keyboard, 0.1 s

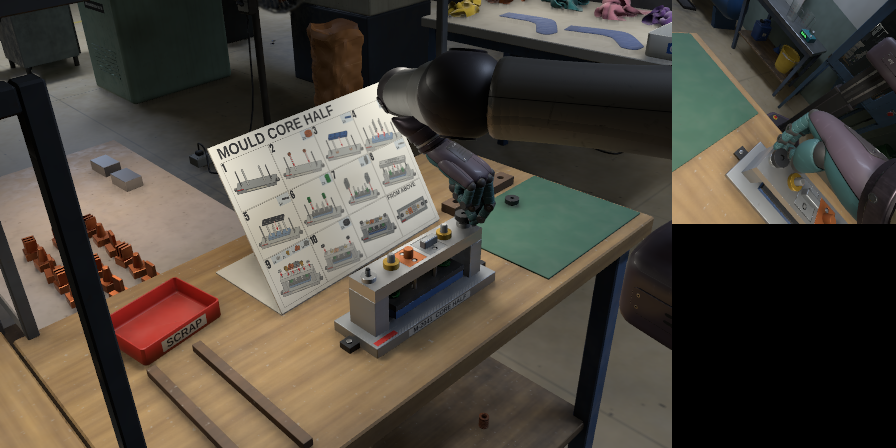R 193 575 1002, 2 100 0, 86 -2 -50, 0, tips 3 57 115, 24 53 125, 7 57 127, -10 43 56, -22 42 51. Base. Camera 702, -3 50 86, 100 6 0

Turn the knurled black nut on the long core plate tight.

> d2 r3 thumb -2 -19 6 index 2 13 3 middle 1 16 5 ring 1 -1 3 little 0 -1 4
